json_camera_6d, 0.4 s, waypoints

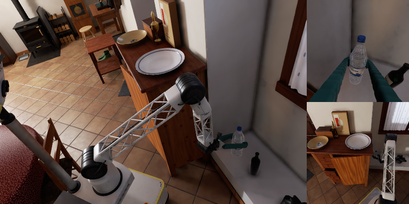R 673 305 1613, 78 4 62, 54 46 -71, 89. Camera 1800, -21 -74 -64
{"arm": {"position": [0.673, 0.305, 1.613], "rotation": [0.307, -0.890, -0.338, 0.539, 0.455, -0.709], "gripper": 0.089}}

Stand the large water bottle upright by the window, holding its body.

{"arm": {"position": [0.672, 0.309, 1.615], "rotation": [0.318, -0.885, -0.340, 0.533, 0.463, -0.709], "gripper": 0.070}}
